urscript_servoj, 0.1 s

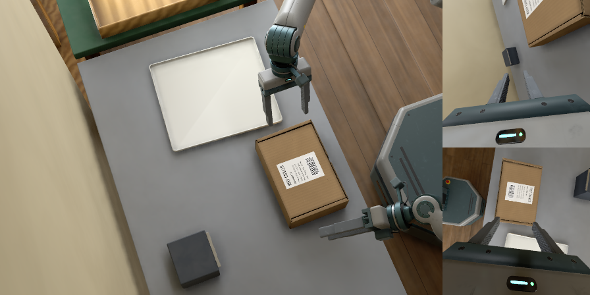R joints 108 34 -92 82 -65 83 -42, 680 -130 188, 4 35 -94, 100 2 5, 92. L joints 118 52 -114 125 -137 54 -9, 706 210 193, 84 -20 -50, -49 11 -86, 40. Torso joints 520. Base. Camera 1026 498 1850, -8 -34 -94, -94 34 -4
servoj([1.8776, 0.5904, -1.5988, 1.4370, -1.1388, 1.4463, -0.7303]) # right
rq_move(71) # right
servoj([2.0552, 0.9060, -1.9813, 2.1758, -2.3915, 0.9512, -0.1595]) # left
rq_move(174) # left
set_torso([0.520])
set_base([0.000, 0.000, 0.0000])

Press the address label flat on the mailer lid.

servoj([1.8902, 0.6356, -1.5883, 1.4121, -1.1272, 1.4983, -0.7853]) # right
set_base([0.000, 0.000, -0.0001])
